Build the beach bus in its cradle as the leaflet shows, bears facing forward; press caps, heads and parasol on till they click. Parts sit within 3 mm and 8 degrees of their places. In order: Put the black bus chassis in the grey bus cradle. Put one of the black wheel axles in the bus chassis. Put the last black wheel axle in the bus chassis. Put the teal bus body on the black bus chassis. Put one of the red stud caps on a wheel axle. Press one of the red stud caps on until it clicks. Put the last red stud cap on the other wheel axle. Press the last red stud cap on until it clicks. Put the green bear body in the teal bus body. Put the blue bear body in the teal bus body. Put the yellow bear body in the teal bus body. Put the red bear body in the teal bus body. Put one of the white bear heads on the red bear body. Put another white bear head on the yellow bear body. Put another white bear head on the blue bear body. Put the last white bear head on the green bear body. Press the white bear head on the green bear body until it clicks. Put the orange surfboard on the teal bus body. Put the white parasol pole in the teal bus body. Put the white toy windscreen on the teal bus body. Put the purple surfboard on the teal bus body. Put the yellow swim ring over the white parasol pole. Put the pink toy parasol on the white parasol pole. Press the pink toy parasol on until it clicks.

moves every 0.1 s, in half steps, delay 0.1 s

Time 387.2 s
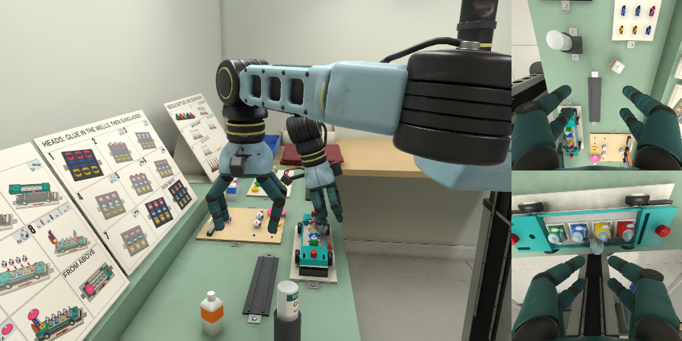C516 R544588458531595494521500598030t519477631i519523631m481524631r481476631e551519532 L495562392500600500401500516069t519543631i519457631m481457631r481543631e542510332

hold
R501510502
R501522502
R501530502
R502528499
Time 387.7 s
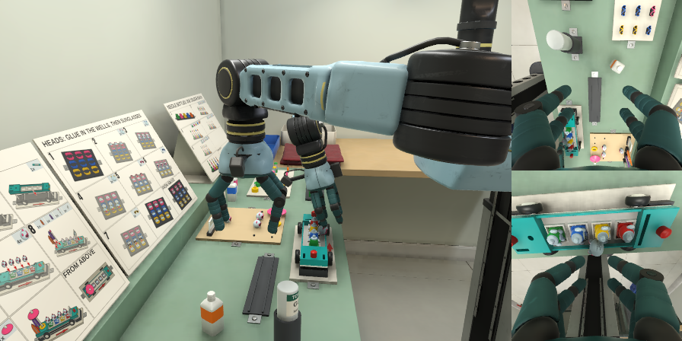C516 R544591458531595494521500598030t519477631i519523631m481524631r481476631e551521532 L495562392500600500401500516069t519543631i519457631m481457631r481543631e542510332

R502524499
R503520501
R503516501
R503510501
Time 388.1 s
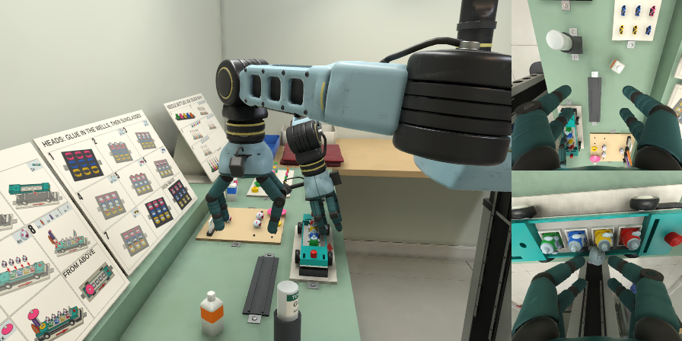C516 R544595458531595494521500598030t519477631i519523631m481524631r481476631e551523531 L495562392500600500401500516069t519543631i519457631m481457631r481543631e542510332

hold
hold
hold
Rt500505500i500495500m500495500r500504500
hold
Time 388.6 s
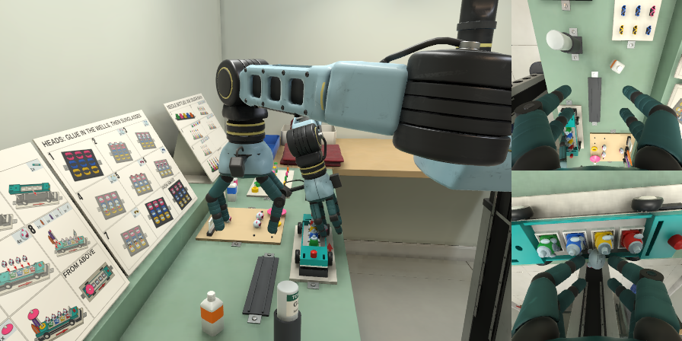C516 R544596458531595494521500598028t519478631i519522631m481523631r481477631e551523531 L495562392500600500401500516069t519543631i519457631m481457631r481543631e542510332

Rt500505500i500495500m500495500r500504500
Rt500505500i500495500m500495500r500504500
Rm500495500r500504500
Rt500501500i500499500r500504500
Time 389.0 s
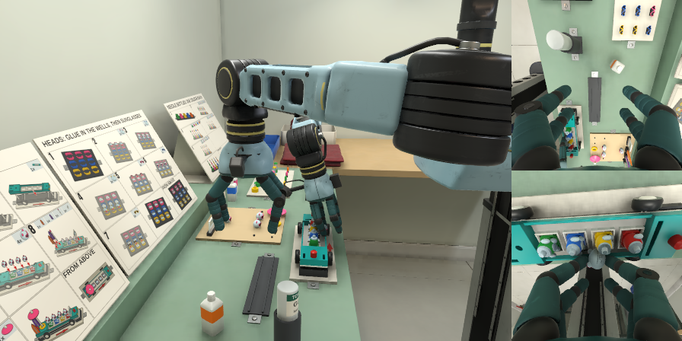C516 R544596458531595494521500598018t519483631i519518631m481516631r481482631e551523531 L495562392500600500401500516069t519543631i519457631m481457631r481543631e542510332

Rt500503499i500495498m500497499r500503499
Rt500505498i500492497m500496498r500504498
hold
Rt500506499i500492498m500496499r500504499
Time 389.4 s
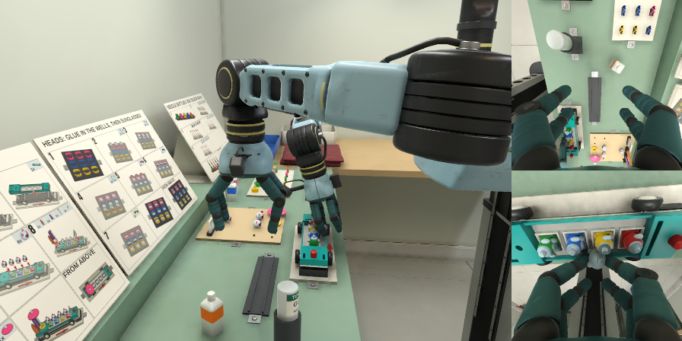C516 R544596458531595494521500598016t519484631i519517631m481513630r481486630e551523531 L495562392500600500401500516069t519543631i519457631m481457631r481543631e542510332

Rt500505499
hold
hold
R503496501
R504492501
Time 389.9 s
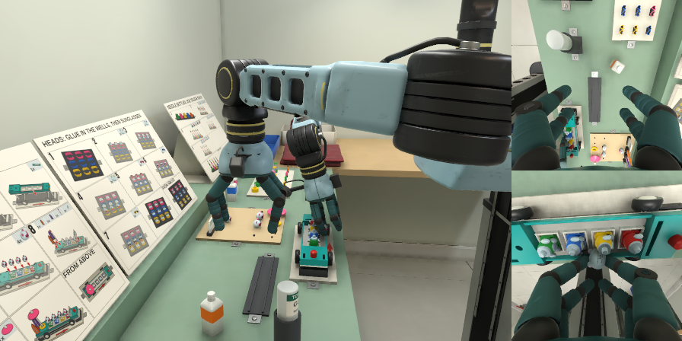C516 R544596458531595494521500598016t519484631i519517631m481510629r481489629e551523531 L495562392500600500401500516069t519543631i519457631m481457631r481543631e542510332

R504490501i500493498m500501500r500499500
R504488499t500504498
R504484499i500494498
R504480499t500504499i500493498
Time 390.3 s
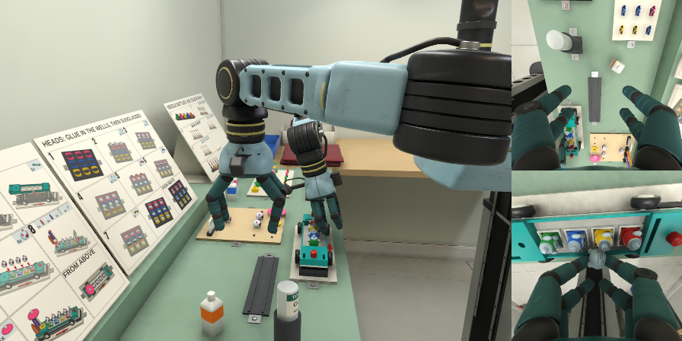C516 R544593457530595493521500598016t519484631i519517631m481511629r481488629e551522531 L495562392500600500401500516069t519543631i519457631m481457631r481543631e542510332

R503476501t500504499i500492497m500499500
R503476501r500501500
R503482501
hold
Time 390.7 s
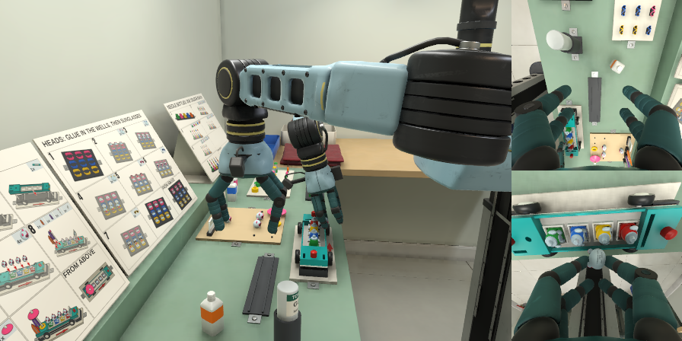C516 R544590457530595494521500598016t519484631i519516631m481510629r481489629e551520532 L495562392500600500401500516069t519543631i519457631m481457631r481543631e542510332

hold
hold
R495486504501504502500
R487474507501508504500
R471472513500516506500
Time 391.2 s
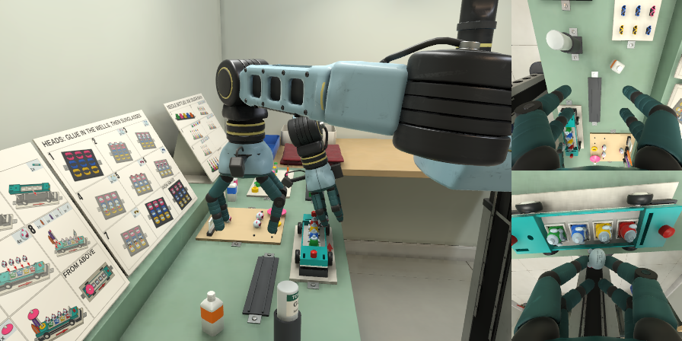C516 R544589457530595493522500597016t519484631i519516631m481510629r481489629e551519532 L495562392500600500401500516069t519543631i519457631m481457631r481543631e542510332

R454480521501522508500e507482513
R434488528503530509500e507484513
R420494531504536511500e505486507
R410498534507542513500
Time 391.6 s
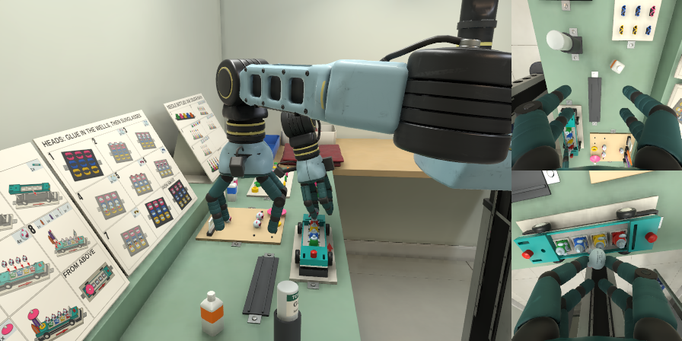C516 R535586461525596491535500594016t519484631i519516631m481510629r481489629e552516534 L495562392500600500401500516069t519543631i519457631m481457631r481543631e542509332

R405498536507544513500
R401498538507544513500
R401498538507544514500
R401500538509544514500
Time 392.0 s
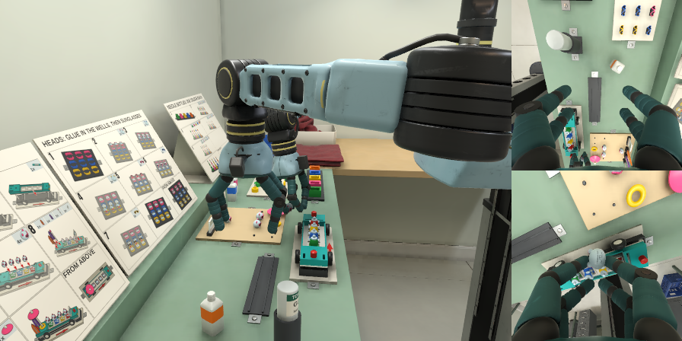C516 R518585466516598489558500582016t519484631i519516631m481510629r481489629e552516534 L495562392500600500401500516069t519543631i519457631m481457631r481543631e542509332

R405504536511544513500
R410514532510542511500
R419528529510540511500
R432542524510540509500
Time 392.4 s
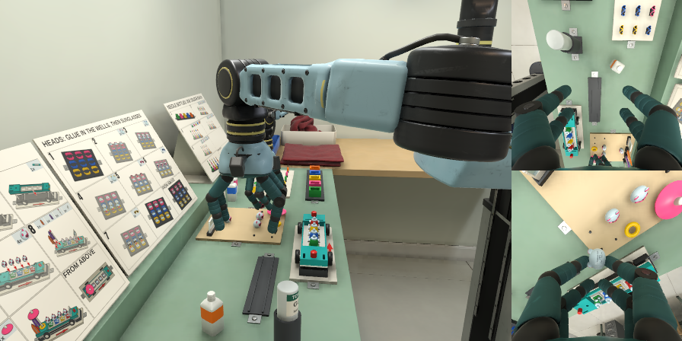C516 R502587472508599492576500565016t519484631i519516631m481510629r481489629e550516530 L495562392500600500401500516069t519543631i519457631m481457631r481543631e542509332

R444552522512538509500
R453558517512536509500
R460562514511532507500
R468556511509526507500
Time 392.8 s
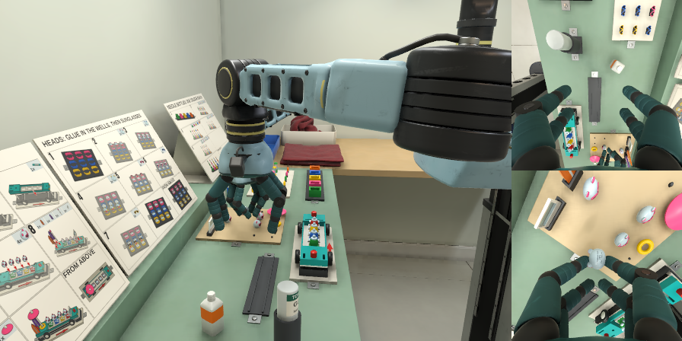C516 R492595476503600497588499547016t519484631i519516631m481510629r481489629e547521524 L495562392500600500401500516069t519543631i519457631m481457631r481543631e542509332

R477546508506520506500
R487528507504514505500
hold
hold
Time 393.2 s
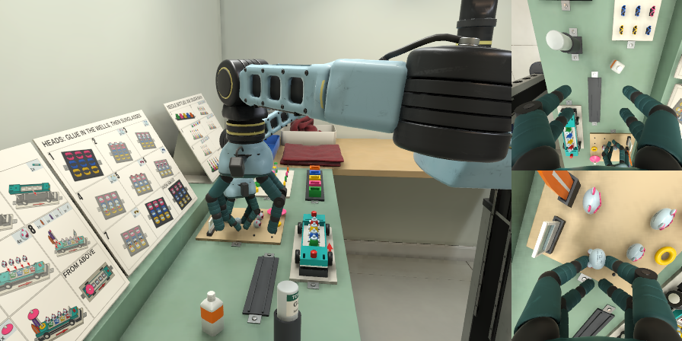C516 R488603478500600500593500536016t519484631i519516631m481510629r481489629e546524521 L495562392500600500401500516069t519543631i519457631m481457631r481543631e542509332

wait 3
R502498499
hold
hold
R502504499
R503510501
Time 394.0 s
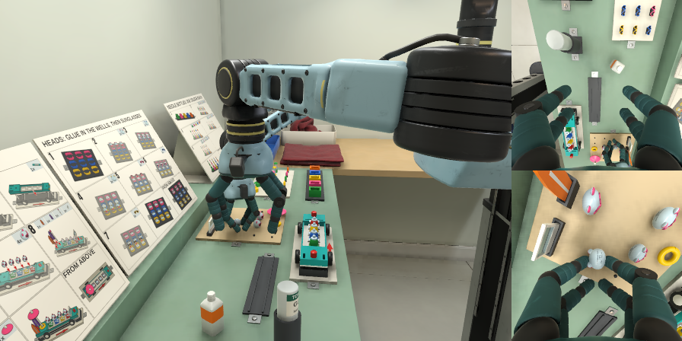C516 R487603477500600500593500536016t519484631i519516631m481510629r481489629e546524521 L495562392500600500401500516069t519543631i519457631m481457631r481543631e542509332

R503512501
R503512501
R503510501
R503508501t500504499i500495499
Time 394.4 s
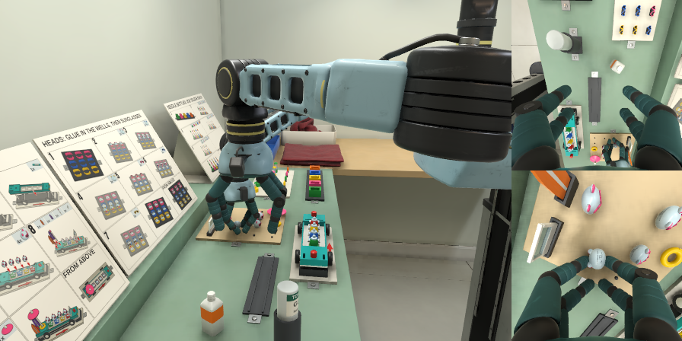C516 R487605477500600500593500536016t519484631i519516631m481510629r481489629e546525520 L495562392500600500401500516069t519543631i519457631m481457631r481543631e542509332

Rt500501500i500498500
Rt500499500i500501500m500501500r500499500
Rt500497500i500503500m500504500r500496500
Rt500495499i500505499m500506500r500494500
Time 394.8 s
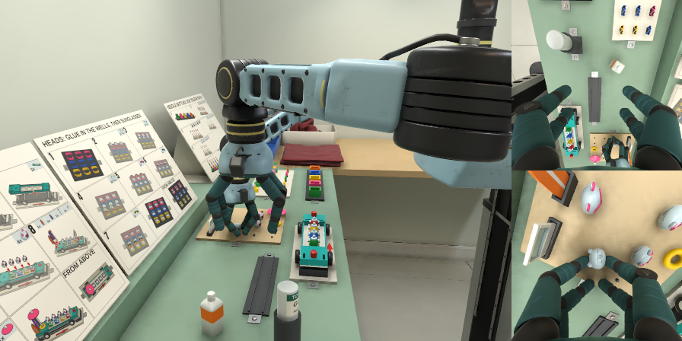C516 R487606477500600500593500536019t519483631i519518631m481511629r481488629e546525520 L495562392500600500401500516069t519543631i519457631m481457631r481543631e542509332

Rt500493499i500507499m500510501r500491501
Rt500495500i500504500m500510502r500492502
hold
Rr500496501
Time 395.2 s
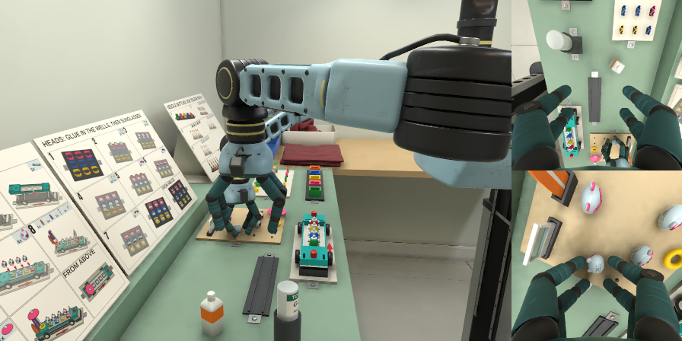C516 R487606477500600500593500536031t519476631i519524631m481521631r481479631e546525520 L495562392500600500401500516069t519543631i519457631m481457631r481543631e542509332

Rm500502500
Rm500502500
hold
hold
R503478501
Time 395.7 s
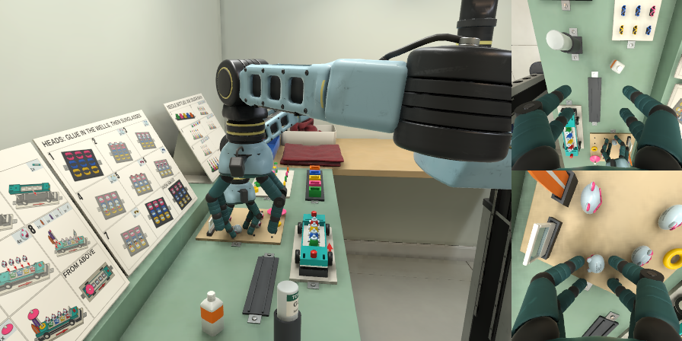C516 R487606477500600500593500536031t519476631i519524631m481523631r481477631e546525520 L495562392500600500401500516069t519543631i519457631m481457631r481543631e542509332

R503460501500498500500
R501456502500490500500
R501466502500480500500t500498500i500503500m500503500r500497500
R501480502500468500500
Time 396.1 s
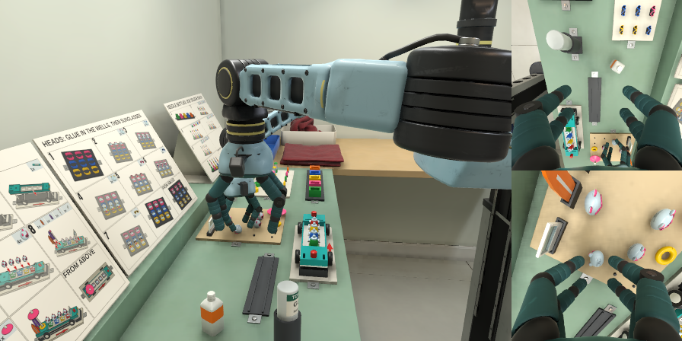C516 R487600477500600500592500540032t519476631i519524631m481524631r481477631e546522521 L495562392500600500401500516069t519543631i519457631m481457631r481543631e542509332

R498486501500460500500i500502500
R496490501500456500500
R494492502500452500500r500499500
R495494504501452502500
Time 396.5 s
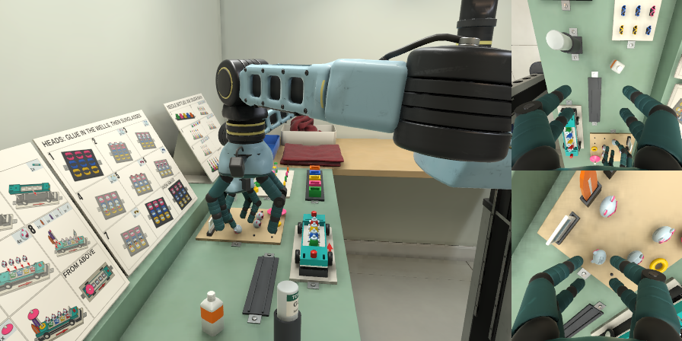C516 R486598477500600500579500561036t519474631i519526631m481526631r481474631e546522521 L495562392500600500401500516069t519543631i519457631m481457631r481543631e542509332

R497496503501452502500
R497496503501452502500
R496498501501452502500
R494498502501452502500
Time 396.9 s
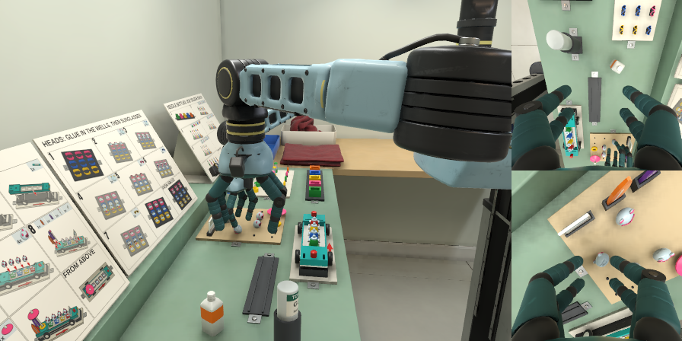C516 R485598478499600501559500581036t519474631i519526631m481526631r481474631e546522521 L495562392500600500401500516069t519543631i519457631m481457631r481543631e542509332

R494498502501452502500
R495498504500452500500
R495498504500452500500
R495500504500452500500
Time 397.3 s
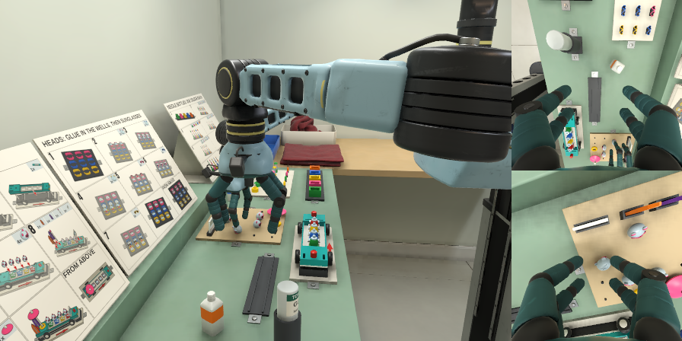C516 R484598478498600500534500594036t519474631i519526631m481526631r481474631e546522520 L495562392500600500401500516069t519543631i519457631m481457631r481543631e542509332

R494500502501452502500
R494500502501452502500
R496500501501452502500
R497500503501452502500
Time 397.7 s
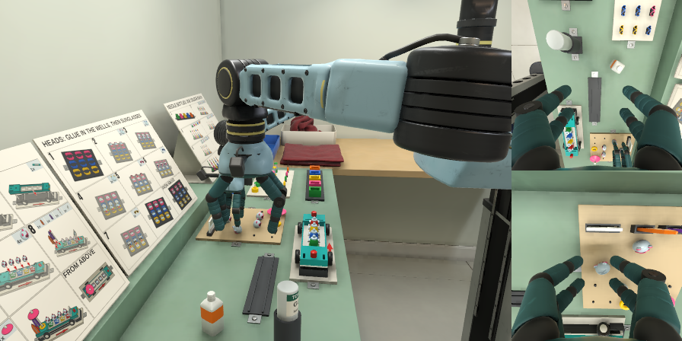C516 R483598478498600500506500600036t519474631i519526631m481526631r481474631e546523520 L495562392500600500401500516069t519543631i519457631m481457631r481543631e542509332

R497500503499452503500
R497500503498454501500
R495500504498458501500
R496500501500466500500
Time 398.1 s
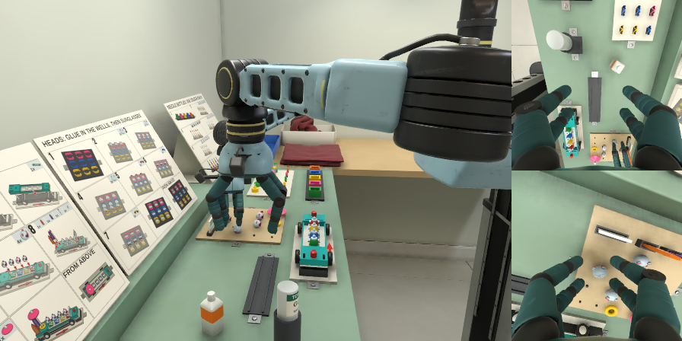C516 R482598478497600499479500598036t519474631i519526631m481526631r481474631e546523520 L495562392500600500401500516069t519543631i519457631m481457631r481543631e542509332

R498500501501474502500
hold
R501500502
hold
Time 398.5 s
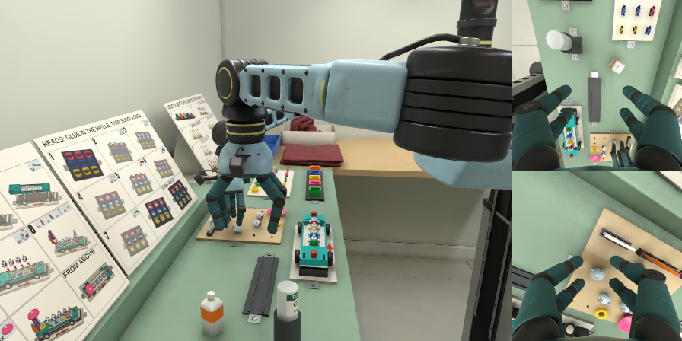C516 R481598478497600499468500595036t519474631i519526631m481526631r481474631e546524519 L495562392500600500401500516069t519543631i519457631m481457631r481543631e542509332

hold
hold
R503508503500504500500
R503520503500508500500
R503526503500508500500
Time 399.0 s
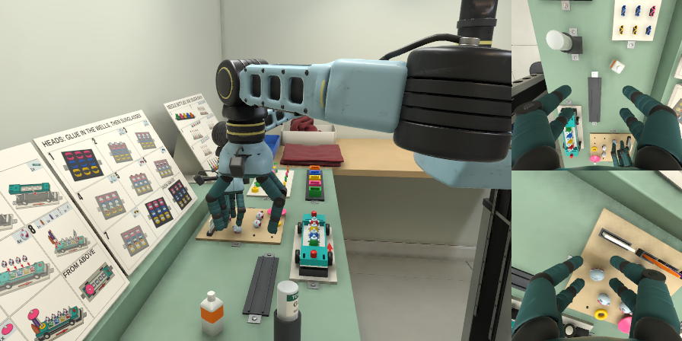C516 R481600479497600499470500595036t519474631i519526631m481526631r481474631e546524519 L495562392500600500401500516069t519543631i519457631m481457631r481543631e542509332

R503528503498506501500
R503528501
R503526501
R503518501
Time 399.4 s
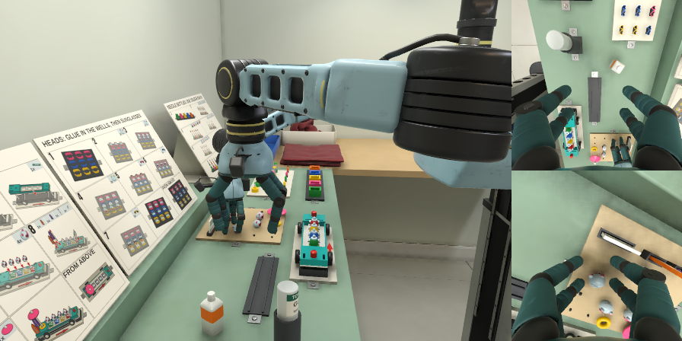C516 R481605479497600499472501596036t519474631i519526631m481526631r481474631e546527518 L495562392500600500401500516069t519543631i519457631m481457631r481543631e542509332

hold
hold
Rt500505500i500495500m500495500r500505500
hold
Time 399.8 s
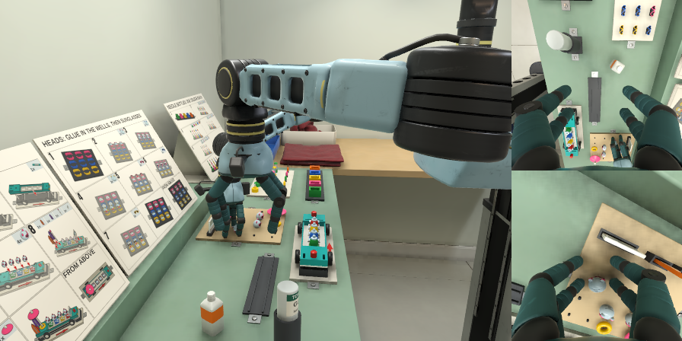C516 R481606479497600498472501596034t519475631i519525631m481526631r481475631e546528518 L495562392500600500401500516069t519543631i519457631m481457631r481543631e542509332

Rt500505500i500495500m500495500
Rt500505500i500495500m500495500r500505500
Ri500496500m500495500r500505500
Rt500503499i500496499m500496499r500504499
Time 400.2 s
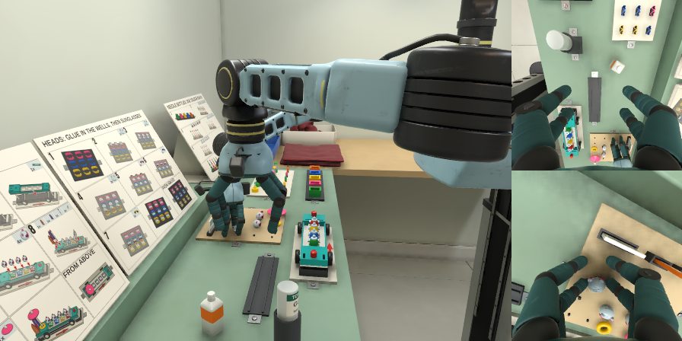C516 R481606479497600498472501596021t519482631i519519631m481520631r481480631e546528518 L495562392500600500401500516069t519543631i519457631m481457631r481543631e542509332

Rt500504498i500492497m500492497r500508497
Rt500506498i500489496m500488496r500512496
Rt500505498i500490496m500488496r500512496
hold
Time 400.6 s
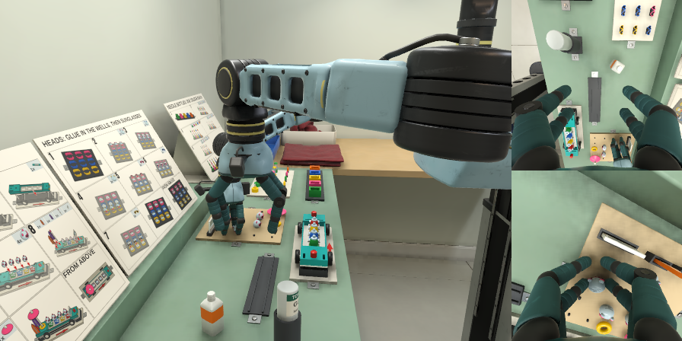C516 R481606479497600499472501596006t519487629i519509628m481519631r481481631e546528518 L495562392500600500401500516069t519543631i519457631m481457631r481543631e542509332

Rt500495502i500508503m500498500r500502500
hold
Rr500503500
Rm500497500r500504500
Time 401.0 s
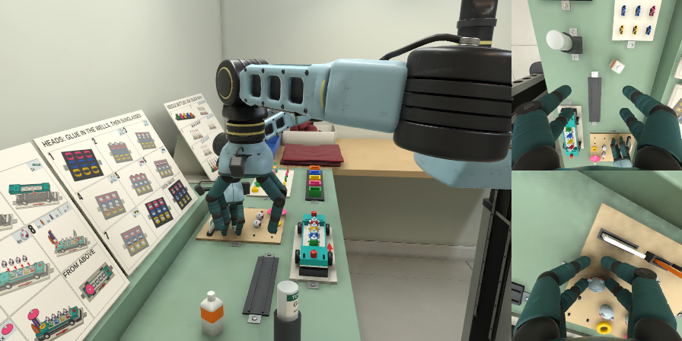C516 R481606479497600499472501596016t519483631i519516630m481520631r481480631e546528518 L495562392500600500401500516069t519543631i519457631m481457631r481543631e542509332

R503494501m500496500
R503490501r500505500
R503486501m500495499r500505499
R503486501r500506499
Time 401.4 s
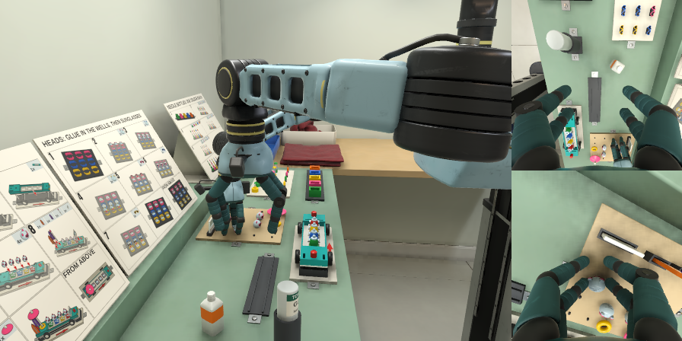C516 R481605479497600499472500596018t519483631i519517631m481520632r481481632e546527518 L495562392500600500401500516069t519543631i519457631m481457631r481543631e542509332

R503484501m500494498
R503486501r500506498
Rm500493498
R503494501r500507497
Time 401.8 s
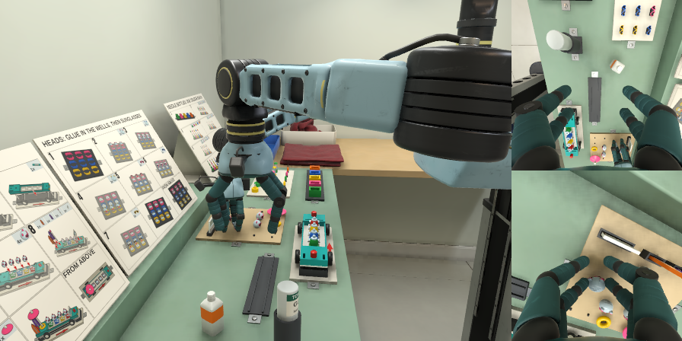C516 R481602479497600499472500596018t519483631i519517631m481519632r481481632e546526519 L495562392500600500401500516069t519543631i519457631m481457631r481543631e542509332

Rm500493498
Rm500492498
Rr500508497
hold
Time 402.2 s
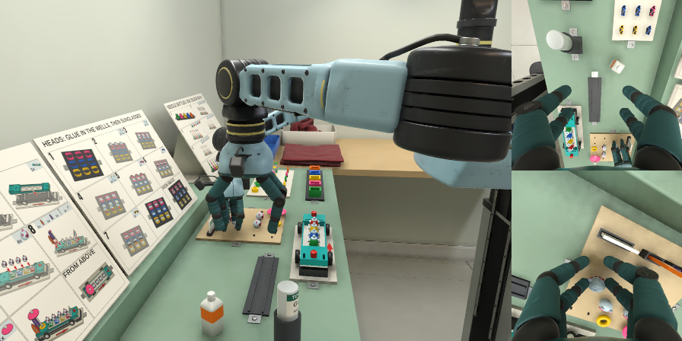C516 R481602479497600499472501596018t519483631i519517631m481519632r481481631e546526519 L495562392500600500401500516069t519543631i519457631m481457631r481543631e542509332

Rm500491497
Re504528501
Rr500509497e509552501
Rm500490497e512570498
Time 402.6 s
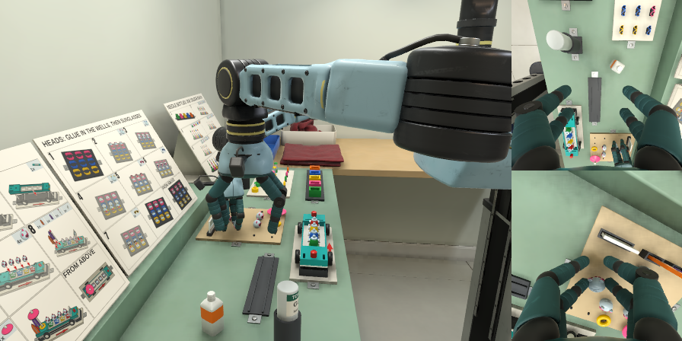C516 R481602479497600498472501596018t519483631i519517631m481519632r481481631e546529519 L495562392500600500401500516069t519543631i519457631m481457631r481543631e542509332

Re514572491
Rr500510497e516570486
Re517570477
R503500501m500489496e517568471
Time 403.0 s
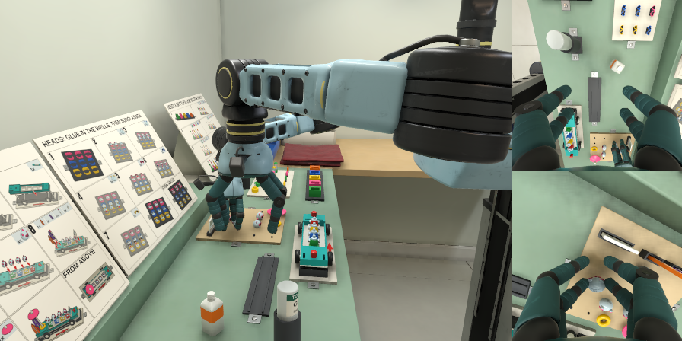C516 R481602479497600498472501596018t519483631i519517631m481519632r481481631e549541518 L495562392500600500401500516069t519543631i519457631m481457631r481543631e542509332

R503496503r500511497e515556471
R503484503501502504500
R505476502499500509500
R506478504497500520500m500489496
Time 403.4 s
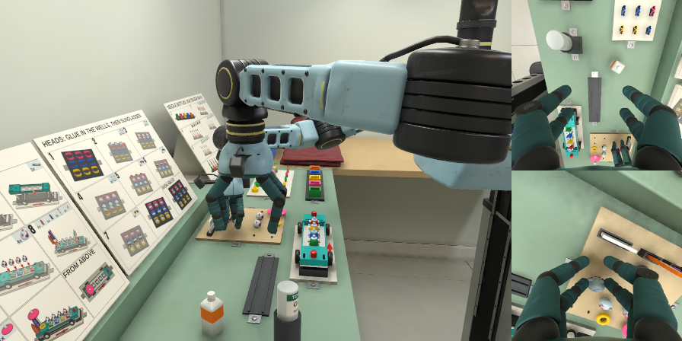C516 R481600479495600498473501596018t519483631i519517631m481518631r481481632e552548516 L494562392500600500401500516069t519543631i519457631m481457631r481543631e542509332

R508486506492500531500r500512496
R511494507490500538500r500513496
R511498507487500541500
R510500505486500543500m500488496
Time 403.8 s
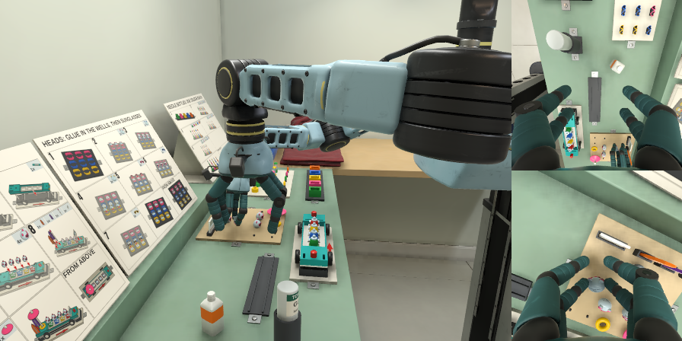C516 R482598480476597493473500596018t519483631i519517631m481518631r481481632e559552526 L495562392500600500401500516069t519543631i519457631m481457631r481543631e542509332

R510500505486500543500
R510500505486498545500r500514495
R510500505486498545500
R513502506486500545500
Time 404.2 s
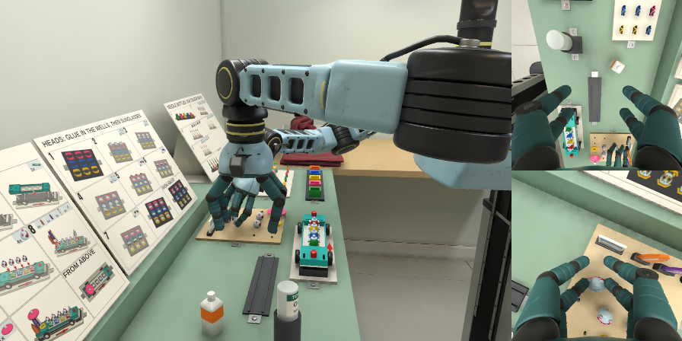C516 R482598480452587486472500596018t519483631i519517631m481518631r481481631e569557535 L495562392500600500401500516069t519543631i519457631m481457631r481543631e542509332

R512502504486500545500m500487496
R512502504486500545500r500515495
R510502503486498543500
R508502504488498536500e558528509
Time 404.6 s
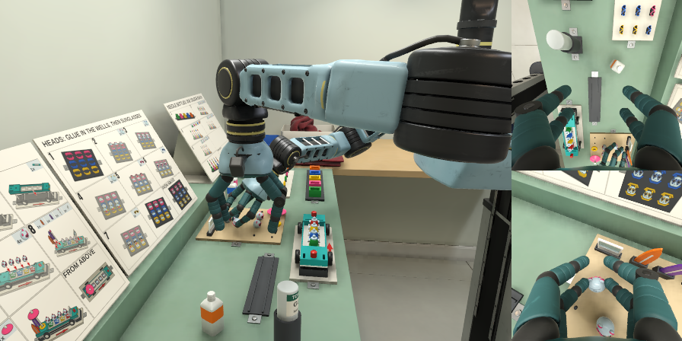C516 R483598481431570480472500596018t519483631i519517631m481519631r481482631e580561541 L495562392500600500401500516069t519543631i519457631m481457631r481543631e542509332

R503490478489492534500m500486495e559560468
R497480469490492531500e590622377
R504500501491500529500m500485495e622642318
R511520532492508531500r500515494e628610335
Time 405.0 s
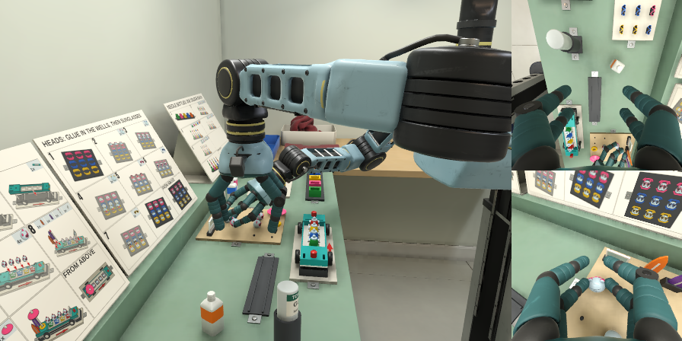C516 R483595476421554472467501594018t519483631i519517631m481519632r481482631e593577527 L494562393500600500401500516069t519543631i519457631m481457631r481543631e542509332

R517532543491510533500e605556396
R515522524490506538500r500516494e573524444
R508512512489504536500m500484494e550512467
R506508504492502531500e533506480
